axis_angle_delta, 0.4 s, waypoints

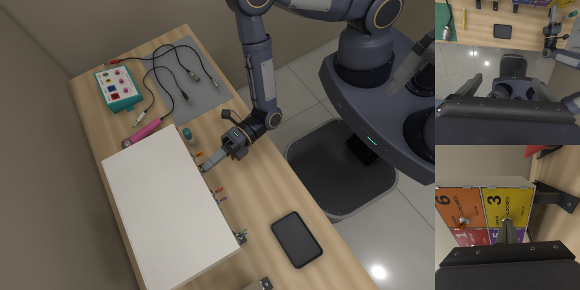R 623 -93 921, 98 20 -2, 0 -10 -100, 1. L 366 128 1269, 0 0 -100, 0 -100 0, 110. Camera 637 148 1563, -10 -40 -91, -87 48 -11

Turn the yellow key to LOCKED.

right position: 0.0 0.0 0.0; rotation: 1.00 0.00 0.01 12.0; gripper: 0.0
left position: 0.0 0.1 0.0
